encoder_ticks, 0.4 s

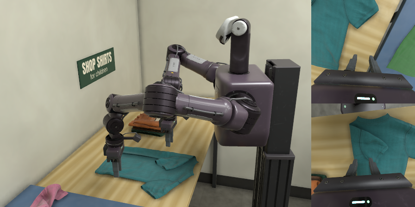R joints 112 35 -110 131 -73 8 17, 339 -107 877, 0 0 -100, 22 98 0, 35. L joints 114 29 -122 92 -69 20 -28, 528 159 883, 0 0 -100, -3 100 0, 37. Torso joints 651. Base. Camera 244 1154 1539, 11 -93 -35, -99 -11 -4
3317,2446,798,3540,1216,2141,2241,35,3342,2374,660,3090,1263,2272,1734,37,651,0,0,2048

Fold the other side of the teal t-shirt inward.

3319,2476,795,3561,1210,2136,2265,35,3342,2374,660,3089,1262,2272,1734,37,651,-1,-5,2079
